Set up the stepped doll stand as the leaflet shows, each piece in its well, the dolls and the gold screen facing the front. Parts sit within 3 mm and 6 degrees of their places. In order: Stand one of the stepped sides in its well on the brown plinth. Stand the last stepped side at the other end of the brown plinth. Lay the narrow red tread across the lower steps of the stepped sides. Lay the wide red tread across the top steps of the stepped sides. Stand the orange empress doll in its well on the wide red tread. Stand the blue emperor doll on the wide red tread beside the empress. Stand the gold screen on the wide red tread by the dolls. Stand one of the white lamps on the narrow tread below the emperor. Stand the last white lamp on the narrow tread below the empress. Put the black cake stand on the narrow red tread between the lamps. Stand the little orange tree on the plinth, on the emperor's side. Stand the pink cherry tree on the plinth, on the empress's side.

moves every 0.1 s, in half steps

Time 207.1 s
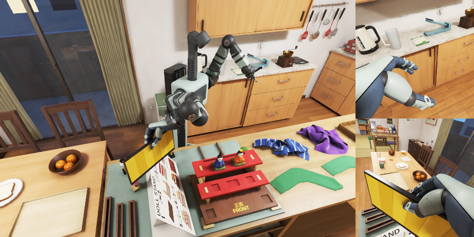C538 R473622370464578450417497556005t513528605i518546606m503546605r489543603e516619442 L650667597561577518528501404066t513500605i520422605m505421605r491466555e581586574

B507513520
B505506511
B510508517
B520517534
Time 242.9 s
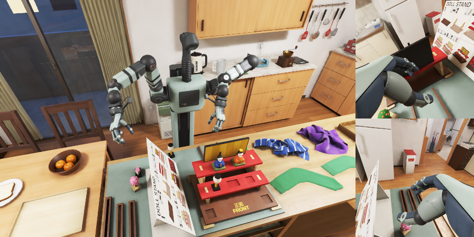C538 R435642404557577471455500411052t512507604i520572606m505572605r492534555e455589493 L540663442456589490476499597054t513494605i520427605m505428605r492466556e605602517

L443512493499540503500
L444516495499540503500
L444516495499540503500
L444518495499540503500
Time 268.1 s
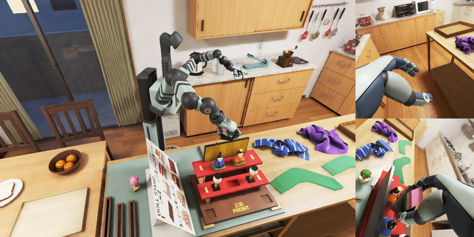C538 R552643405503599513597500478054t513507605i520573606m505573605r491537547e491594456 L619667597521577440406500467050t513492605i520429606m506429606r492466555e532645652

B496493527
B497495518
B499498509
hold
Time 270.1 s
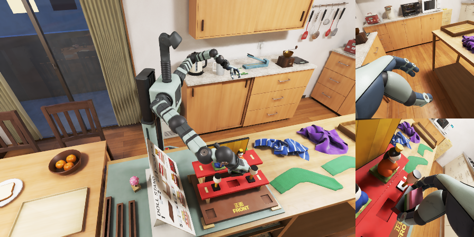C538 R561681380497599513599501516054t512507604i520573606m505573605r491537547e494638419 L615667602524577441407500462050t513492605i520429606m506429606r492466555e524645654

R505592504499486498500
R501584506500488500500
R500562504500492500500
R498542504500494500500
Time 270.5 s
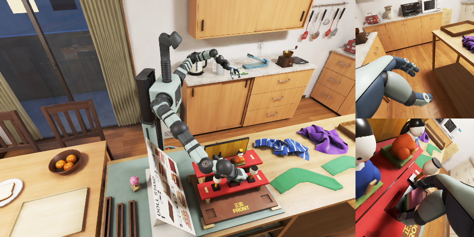C538 R562697380496599513597501523054t512507604i520573606m505573605r491537547e495646418 L615667602524577441407500462050t513492605i520429606m506429606r492466555e524645654

R498518504t501511500
hold
R499498503
hold
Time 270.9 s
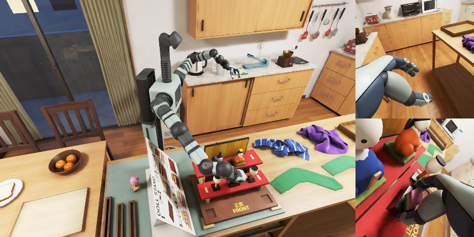C538 R562699380496599513597501524054t513507605i520573606m505573605r491537547e496648418 L615667602524577441407500462050t513492605i520429606m506429606r492466555e524645654

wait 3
R498496504
hold
hold
R498498504
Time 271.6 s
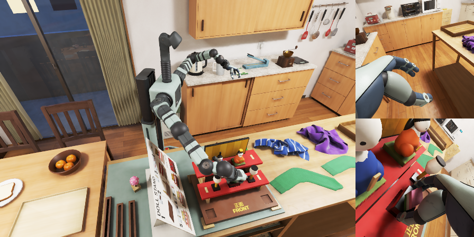C538 R562699380496599513597501524054t513507605i520573606m505573605r491537547e496648418 L615667602524577441407500462050t513492605i520429606m506429606r492466555e524645654

hold
hold
R498506504
R497514506500502500500
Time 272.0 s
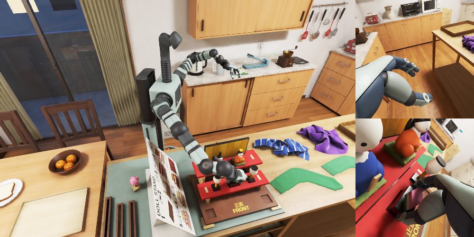C538 R562700380496599513597501524054t513507605i520573606m505573605r491537547e496648418 L615667602524577441407500462050t513492605i520429606m506429606r492466555e524645654

R497518506
R499514505499502498500
R498514504
R498510504
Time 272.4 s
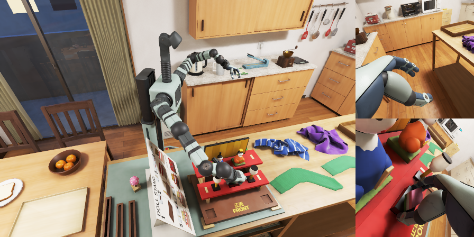C538 R562703381497599513597500523054t513507605i520573606m505573605r491537547e496648418 L615667602524577441407500462050t513492605i520429606m506429606r492466555e524645654

hold
R498500501
hold
hold
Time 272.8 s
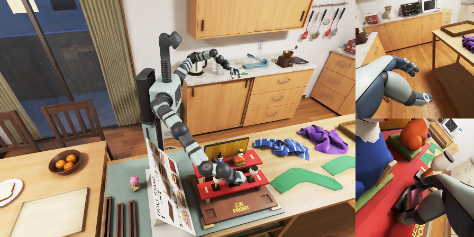C538 R562704381497599513597500523054t513507605i520573606m505573605r491537547e496648418 L615667602524577441407500462050t513492605i520429606m506429606r492466555e524645654

R497502502
R497504502t501508500i500497500m500495500
Rt500503500i500499500m500498500
Rt500499500i500501500m500501500
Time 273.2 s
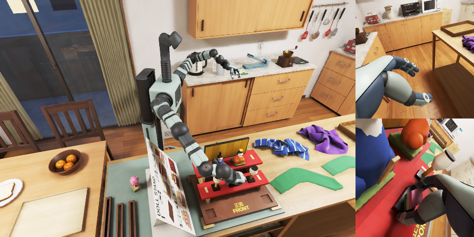C538 R562705381497599513597500523055t513506605i520574606m505573605r491537547e496649418 L615667602524577441407500462050t513492605i520429606m506429606r492466555e524645654

hold
Rt500499500i500501500m500501500
Ri500501500m500501500
Rt500497500i500503500m500503500
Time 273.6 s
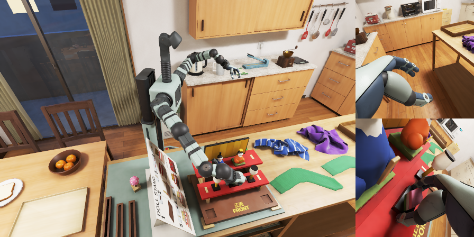C538 R562705381497599513597500523058t513504605i520575606m505575605r491537547e496649418 L615667602524577441407500462050t513492605i520429606m506429606r492466555e524645654

Rt500494500i500505500m500505500r500499502
Rt500495500r500498505
Rr500498506
Rr500499505
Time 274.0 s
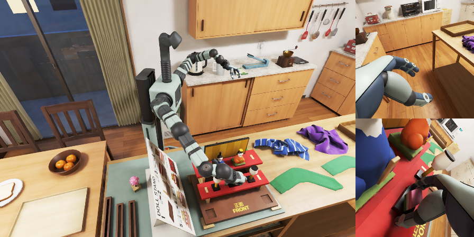C538 R562705381497599513597500523068t513499605i520580606m505579605r492534552e496648418 L615667602524577441407500462050t513492605i520429606m506429606r492466555e524645654

Rr500499503
Rr500500502
hold
Rr500500501
R497496502t500497500i500503500m500503500
R498482501t500496500i500504500m500504500
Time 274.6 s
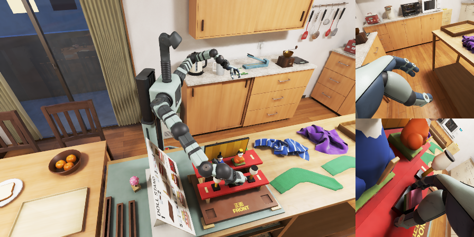C538 R562704381497599513597500523071t513497605i520582606m505581605r492534555e496648418 L615667602524577441407500462050t513492605i520429606m506429606r492466555e524645654

R497464499
R499448498m500502500
R499436498t500501500i499499500m500498500
R505424504505508501500t500504500i499496500m500495500
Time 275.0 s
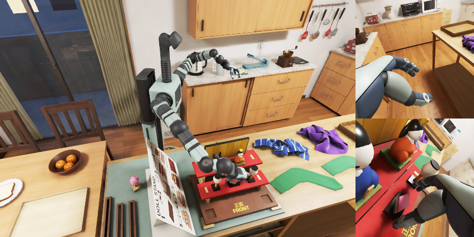C538 R563693380497599513597500522074t513496605i520583606m505582605r492534555e495645418 L615667602524577441407500462050t513492605i520429606m506429606r492466555e524645654

R510414513511518503500t500504500e501466506
R517404525515524503500t500504500i500497500m500497500e504460511
R521400532517528502500t499500500i500501500e502448515
R524398539518530499500t500505501i500499500m500497500r500500499
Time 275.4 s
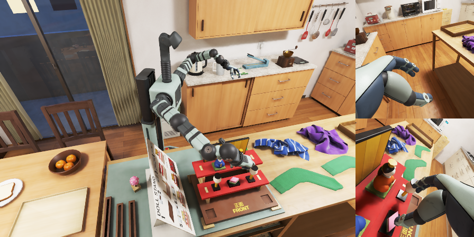C538 R567674385499597525600500504067t513499605i520580606m505578605r492534555e496636420 L615667602524577441407500462050t513492605i520429606m506429606r492466555e524645654

R526400542518532499500t500500499i500500499m500499500r500500501
R529404550518534499500t500499500i500501500r500500501
R531414558517534497500t500503500i500499500m500498500r500500499
R533428573516534496500t500501500m500501500r500500499
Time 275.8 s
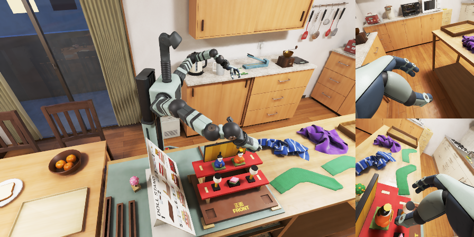C538 R574655396508593536598500480063t513502605i520579606m505576605r492534555e495620428 L615667602524577441407500462050t513492605i520429606m506429606r492466555e524645654

R532446585514534497500
R531472595514536497500r500500501
R530498601513536495500t500499500
R526522603510536494500
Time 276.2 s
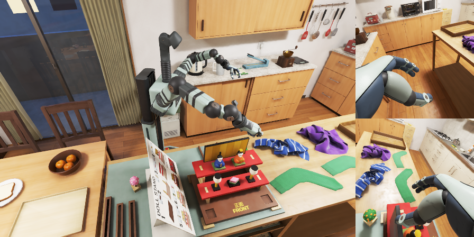C538 R582650416521589541589500455064t513501605i519578606m505578605r492534556e495600447 L615667603524577441407500462050t513492605i520429606m506429606r492466555e524645654

R521540598510536494500
R517556594509534495500
R513568583509534495500
R503586563506534494500
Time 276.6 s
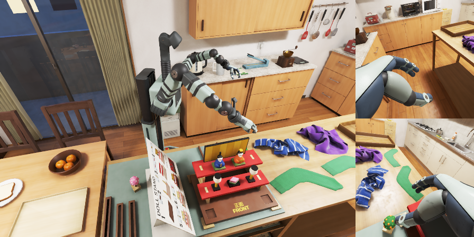C538 R586662435535585539575500434064t513501605i520578606m505578605r492534556e497592467 L615667603524577441407500462050t513492605i520429606m506429606r492466555e524645654

R495598540504532495500
R489606513504530495500
R487608494504530495500e557534511
R493604488502528496500
